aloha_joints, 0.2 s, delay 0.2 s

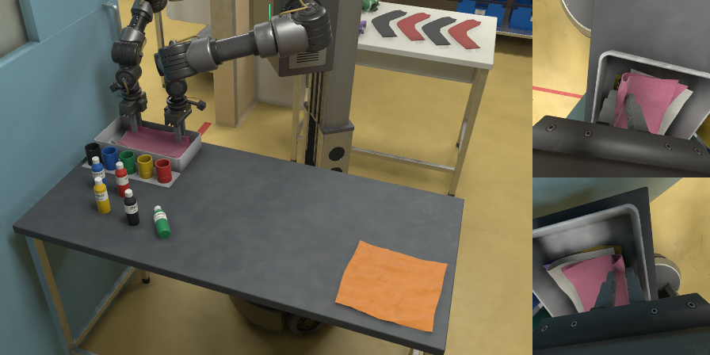R joints 83 10 -124 73 -55 3 12, 559 -144 52, 0 0 -100, -59 -81 0, 18. L joints 77 -10 -116 82 -66 -10 146, 419 -40 52, 0 1 -100, 60 80 1, 18. Torso joints 867. Base. Camera 610 1635 1142, -23 -76 -61, -96 28 1
[1.348, -0.169, -2.017, 1.436, -1.144, -0.167, 2.553, 0.16, 1.452, 0.171, -2.161, 1.271, -0.953, 0.056, 0.214, 0.16, 0.867, 0.000, 0.000, 0.000]

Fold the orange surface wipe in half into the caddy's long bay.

[1.354, -0.184, -2.000, 1.440, -1.165, -0.156, 2.580, 0.16, 1.469, 0.201, -2.154, 1.325, -0.961, 0.040, 0.228, 0.16, 0.867, 0.000, 0.000, 0.000]
